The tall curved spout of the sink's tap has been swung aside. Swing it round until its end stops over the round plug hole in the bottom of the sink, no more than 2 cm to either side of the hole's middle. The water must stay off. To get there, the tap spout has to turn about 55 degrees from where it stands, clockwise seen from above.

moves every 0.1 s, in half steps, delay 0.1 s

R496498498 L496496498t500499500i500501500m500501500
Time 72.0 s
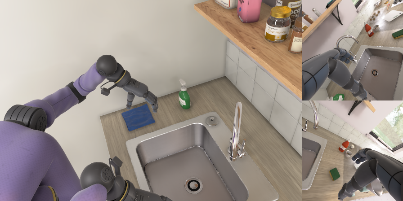C542 R481663327500600499598500481083t517489604i526592607m507592607e433616259 L471665430501600500402501519082t517511604i526408607m507408607e398668465

L500500496t500489501i500512500m500512500
L505506494501502498500
L519520487505504494500i500511500m500511500
L537534477509504491500t500494500i500504500m500504500
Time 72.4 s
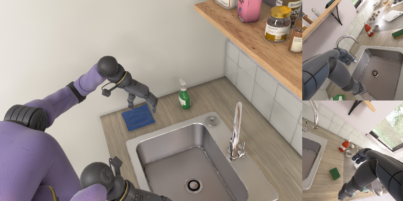C542 R481663327500600499598500481083t517489604i526592607m507592607e433616259 L472667429502600500402501520067t517501605i526419607m507419607e398668465

L550534468512506488500t500495501i500502500m500501500
L559526463513508486500t500486501i500508500m500504500e528454511
L562522460513510486500t500494500i500503500m500502500e532430517
L556514464513508486500t500490500i500507500m500503500e538440508
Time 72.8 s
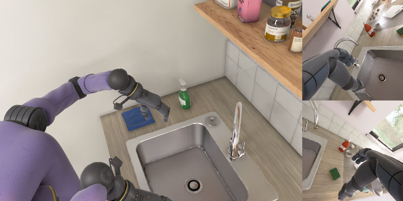C542 R481663327500600499598500481083t517489604i526592607m507592607e433616259 L485674423510599509404508525052t517492606i526424607m507424607e402664466

L547504469510506487500t500506500i500499500m500499500e544486489
L545496470509508489500t500507500i500498500m500498500e549530474
L545494468509508489500e557556458
L560490459514508484500e569566439
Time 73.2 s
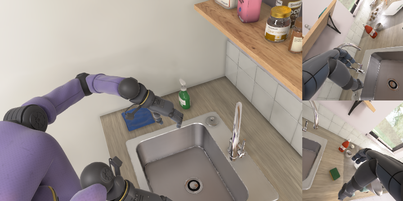C542 R481663327500600499598500481083t517489604i526592607m507592607e433616259 L496675417519597516406513532055t517494606i526424607m507424607e411659465

L579480448517512481500e583552428
L588470441520514480500
L591462440520512480500
L588458446518510480500
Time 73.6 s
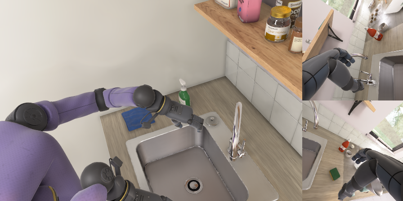C542 R481663327500600499598500481083t517489604i526592607m507592607e433616259 L515671406533591527411520541057t517496606i526423607m507423607e428669450

L587458449515512481500
L585464457515510482500
L581472467513508486500
L566488481509504491500
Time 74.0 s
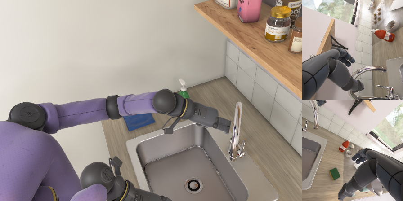C542 R481663327500600499598500481083t517489604i526592607m507592607e433615259 L535663396546582534418525551057t517496606i526423607m507423607e443668435

L547504493502502495500
L528508502
L512508503
hold
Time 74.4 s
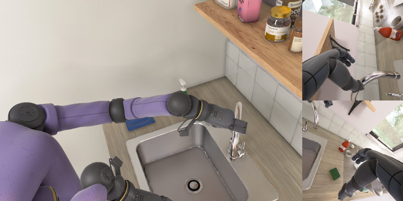C542 R481663327500600499598500481083t517489604i526592607m507592607e433615259 L545664395549580535419526552057t517496606i526423607m507423607e448666428

hold
hold
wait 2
L495494498
hold
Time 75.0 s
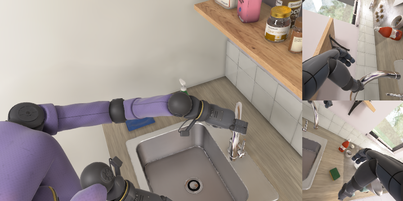C542 R481663327500600499598500481083t517489604i526592607m507592607e433615259 L545665395549580535419527552057t517496606i526423607m507423607e448666428

L495494498
hold
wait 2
L498500499t500497500i500505500m500505500
L501504503
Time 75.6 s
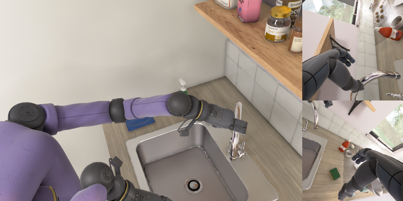C542 R481663327500600499598500481083t517489604i526592607m507592607e433615259 L545664395549580535419527552057t517496606i526423607m507423607e448666428

L504512506i500505500m500505500
L507520508t500497500i500505500m500505500
L508524510i500505500m500505500
L511524509t500497500i500505500m500505500
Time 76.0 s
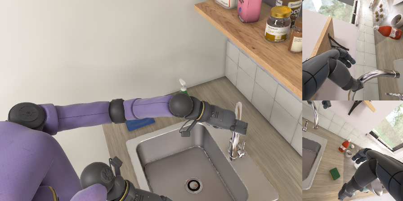C542 R481663327500600499598500481083t517489604i526592607m507592607e433615259 L546667397549580535419527552048t517493606i526429607m507429607e447667428

L511522509t500497500i500505500m500505500
L509524509t500497500i500506500m500506500
L508524510t500497500i500506500m500506500
L509520509t500496500i500506500m500506500
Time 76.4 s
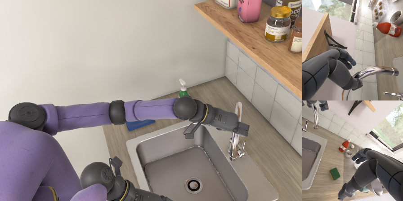C542 R481663327500600499598500481083t517489604i526592607m507592607e433615259 L549673399549580535419527552038t517490606i526436607m507436607e447668428

L507516508t500495500i500506500m500506500
L505512504t500495500i500506500m500506500
L504508502t500495500i500506500m500506500
L502504501t500494500i500506500m500506500
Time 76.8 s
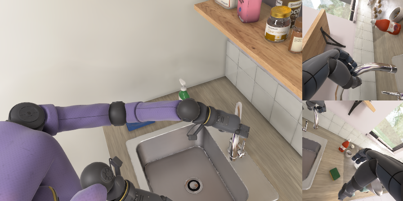C542 R481663327500600499598500481083t517489604i526592607m507592607e433615259 L551678402549580535419527552026t517485606i526443607m507443607e447669428

Lt500494500i500506500m500506500
L498498499t500493500i500506500m500506500
Lt500498500i500501500m500506500
L496496498t500497499i500502499
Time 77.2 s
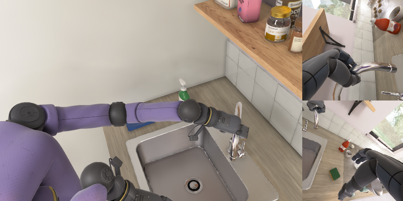C542 R481663327500600499598500481083t517489604i526592607m507592607e433615259 L552679402549580535419527552014t517479606i526450607m507450607e447669427

Lt500492498i500504498m500503498
Lt501487497i500507497m500504498
Lt501485496i500509495m500505497
hold
L496492494i500510496m500505498
L494490493m500505498
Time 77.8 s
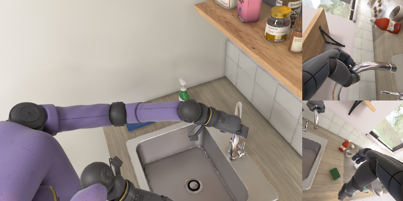C542 R481663328500600499598500481083t517489604i526592607m507592607e433615259 L552680402549580535419527552009t517476605i526452607m507452607e447669427

L494490493500502500500t501487497i500509496
hold
hold
L492490494500502500500
L486490496500506500500
